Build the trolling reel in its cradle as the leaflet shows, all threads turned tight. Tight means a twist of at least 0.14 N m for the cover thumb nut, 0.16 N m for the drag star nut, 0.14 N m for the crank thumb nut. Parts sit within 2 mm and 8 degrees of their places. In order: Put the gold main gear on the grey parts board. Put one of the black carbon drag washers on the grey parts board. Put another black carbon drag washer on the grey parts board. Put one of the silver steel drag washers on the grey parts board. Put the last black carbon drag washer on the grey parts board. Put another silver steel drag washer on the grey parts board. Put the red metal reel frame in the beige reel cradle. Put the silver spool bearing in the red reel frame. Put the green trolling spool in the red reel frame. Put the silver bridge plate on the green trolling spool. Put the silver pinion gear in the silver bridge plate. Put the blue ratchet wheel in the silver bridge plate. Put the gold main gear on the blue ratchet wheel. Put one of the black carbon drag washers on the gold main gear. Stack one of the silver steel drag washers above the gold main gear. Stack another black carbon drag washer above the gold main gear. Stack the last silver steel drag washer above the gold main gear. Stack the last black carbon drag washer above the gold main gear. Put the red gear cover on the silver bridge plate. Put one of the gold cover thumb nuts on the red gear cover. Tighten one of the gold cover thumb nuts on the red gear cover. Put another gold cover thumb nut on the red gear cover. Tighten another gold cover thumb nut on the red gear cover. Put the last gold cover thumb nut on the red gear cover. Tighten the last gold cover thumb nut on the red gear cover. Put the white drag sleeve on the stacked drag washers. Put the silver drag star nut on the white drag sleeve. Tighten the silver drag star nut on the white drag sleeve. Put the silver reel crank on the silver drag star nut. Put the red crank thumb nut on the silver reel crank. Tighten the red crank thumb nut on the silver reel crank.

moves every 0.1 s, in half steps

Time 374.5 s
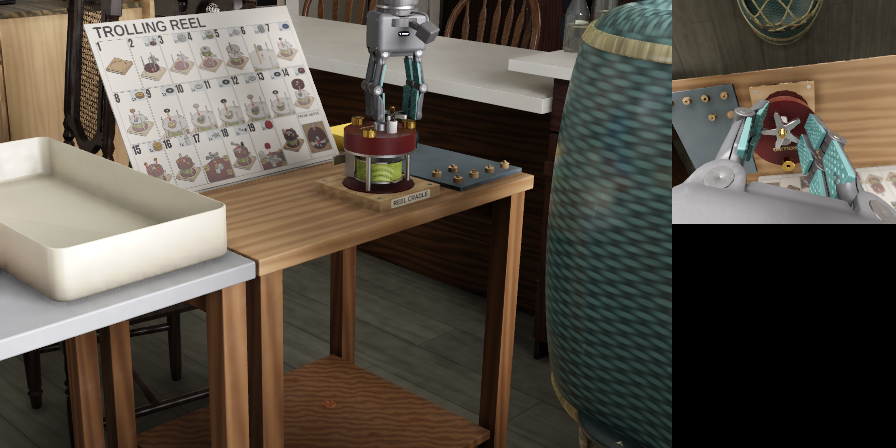C519 R523574627500600500406500466050e629498681

hold
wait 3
R500502500500506500500
R498502499500534500500
R496502499500566500500e498474483
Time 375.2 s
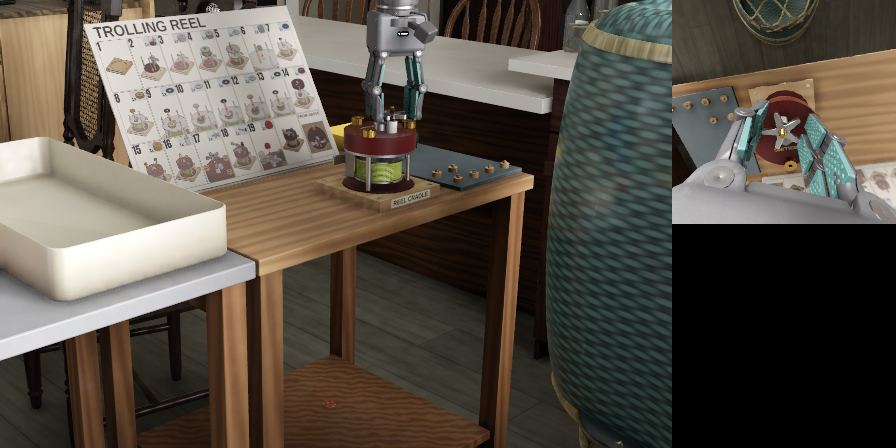C519 R523574627500600500403500476050e629497680

R496502499500592500500
R496502502500606500500e499458472
R496502502500612500500
R498502503500614500500e501454466
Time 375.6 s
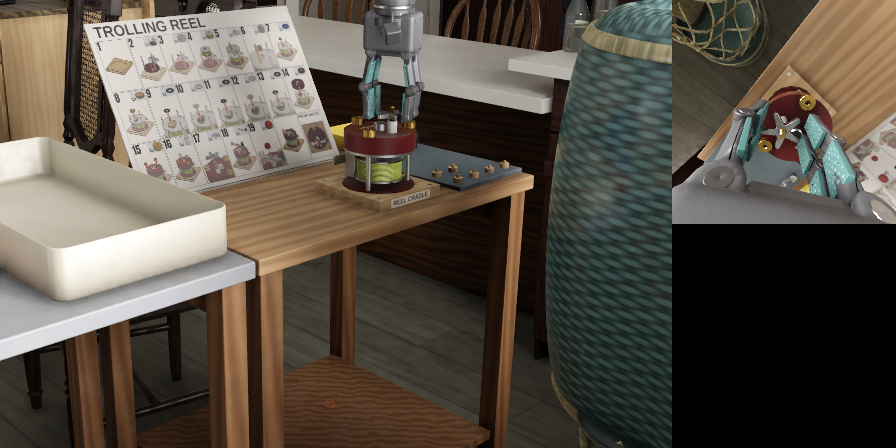C519 R522575627500600500412500548050e629488674

R498502503500612500500
R499502504500612500500e499450459
R501502506500616500500
R501502506500618500500e499444449
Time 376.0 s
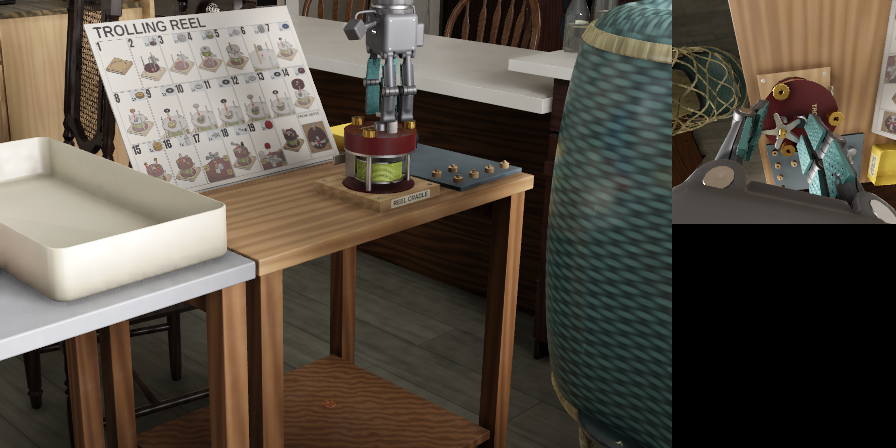C519 R521575628500600500477500597050e629477666

R502502504500618500500
R504502505500618500500e496440436
R505502504500618500500
R505502504500618500500e490440424
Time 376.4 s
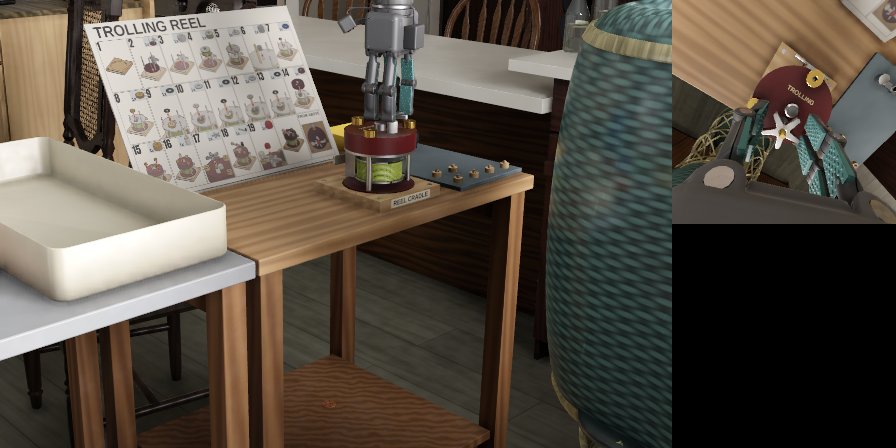C519 R521575629500600500560500580050e628465652

R506502502500620500500
R507502500500618500500e482440408
R507502500500618500500
R507502498500618500500e472444395
